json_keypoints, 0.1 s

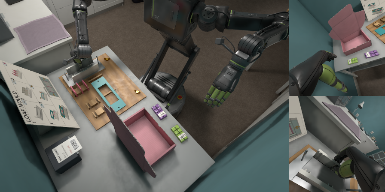R 511 -294 74, -3 -7 -100, -15 -99 7, 6, tips 15 36 124, 24 58 125, 7 57 125, -11 43 56, -22 42 51. L 345 441 289, 0 0 -100, -100 0 0, 96, tips 15 12 123, 21 -106 124, 4 -106 125, -13 -107 122, -28 -104 102. Base. Camera 874 468 942, -43 -31 -85, -63 78 3
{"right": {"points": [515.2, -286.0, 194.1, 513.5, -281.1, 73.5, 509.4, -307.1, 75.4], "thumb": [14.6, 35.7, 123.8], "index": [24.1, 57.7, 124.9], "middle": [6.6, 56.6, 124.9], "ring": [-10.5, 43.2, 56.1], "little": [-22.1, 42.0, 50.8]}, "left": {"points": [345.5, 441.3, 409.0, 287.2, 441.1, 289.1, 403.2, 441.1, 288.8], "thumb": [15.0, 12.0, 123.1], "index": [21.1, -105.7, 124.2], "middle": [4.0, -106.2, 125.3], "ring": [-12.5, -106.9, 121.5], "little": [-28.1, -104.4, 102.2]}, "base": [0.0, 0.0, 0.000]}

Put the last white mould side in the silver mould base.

{"right": {"points": [515.4, -286.0, 191.3, 513.3, -284.2, 70.9, 510.2, -303.9, 72.4], "thumb": [15.3, 49.9, 118.8], "index": [23.0, 51.9, 122.9], "middle": [5.9, 49.4, 121.0], "ring": [-10.8, 43.4, 56.0], "little": [-21.5, 41.5, 51.1]}, "left": {"points": [345.3, 441.5, 408.9, 287.2, 441.3, 289.0, 403.2, 441.3, 288.8]}, "base": [-0.1, -0.1, 0.000]}
